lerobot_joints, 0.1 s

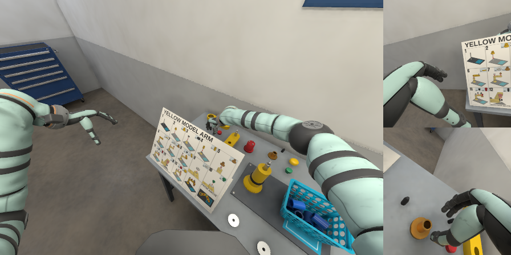R joints 80 33 -91 56 95 -37 24, 645 -97 89, -1 0 -100, 86 50 -1, 38, tips 13 14 104, 20 65 106, 5 65 106. L joints 23 49 20 123 114 -121 75, 419 310 309, -3 -42 -91, -100 9 0, 81, tips 13 10 103, 18 -89 104, 3 -90 105. Torso joints 298. Base. Head 2 40. Camera 116 5 630, 72 2 -70, 3 -100 0
{"right_j1.pos": 80.0, "right_j2.pos": 33.0, "right_j3.pos": -90.7, "right_j4.pos": 56.4, "right_j5.pos": 95.2, "right_j6.pos": -36.6, "right_j7.pos": 24.2, "right_grip.pos": 47, "right_thumb_x.pos": 12.8, "right_thumb_y.pos": 14.0, "right_thumb_z.pos": 104.4, "right_index_x.pos": 20.1, "right_index_y.pos": 64.6, "right_index_z.pos": 105.6, "right_middle_x.pos": 5.2, "right_middle_y.pos": 64.8, "right_middle_z.pos": 105.5, "left_j1.pos": 22.8, "left_j2.pos": 49.4, "left_j3.pos": 20.2, "left_j4.pos": 122.6, "left_j5.pos": 114.4, "left_j6.pos": -120.9, "left_j7.pos": 75.2, "left_grip.pos": 100, "left_thumb_x.pos": 12.7, "left_thumb_y.pos": 10.4, "left_thumb_z.pos": 103.3, "left_index_x.pos": 17.8, "left_index_y.pos": -89.0, "left_index_z.pos": 104.3, "left_middle_x.pos": 3.4, "left_middle_y.pos": -89.5, "left_middle_z.pos": 105.2, "t1.pos": 297.6, "forward.pos": 0.0, "left.pos": 0.0, "turn_left.pos": 0.0, "pan.pos": 1.6, "tilt.pos": 40.1}

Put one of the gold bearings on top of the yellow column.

{"right_j1.pos": 78.7, "right_j2.pos": 30.7, "right_j3.pos": -90.7, "right_j4.pos": 53.8, "right_j5.pos": 93.7, "right_j6.pos": -34.9, "right_j7.pos": 23.7, "right_grip.pos": 48, "right_thumb_x.pos": 12.9, "right_thumb_y.pos": 14.0, "right_thumb_z.pos": 104.5, "right_index_x.pos": 20.1, "right_index_y.pos": 64.7, "right_index_z.pos": 105.6, "right_middle_x.pos": 5.2, "right_middle_y.pos": 65.0, "right_middle_z.pos": 105.6, "left_j1.pos": 22.8, "left_j2.pos": 49.4, "left_j3.pos": 20.2, "left_j4.pos": 122.7, "left_j5.pos": 114.4, "left_j6.pos": -120.9, "left_j7.pos": 75.2, "left_grip.pos": 100, "left_thumb_x.pos": 12.7, "left_thumb_y.pos": 10.3, "left_thumb_z.pos": 103.3, "left_index_x.pos": 17.8, "left_index_y.pos": -89.0, "left_index_z.pos": 104.3, "left_middle_x.pos": 3.4, "left_middle_y.pos": -89.5, "left_middle_z.pos": 105.2, "t1.pos": 297.6, "forward.pos": 0.1, "left.pos": 0.2, "turn_left.pos": 0.0, "pan.pos": 1.6, "tilt.pos": 40.1}
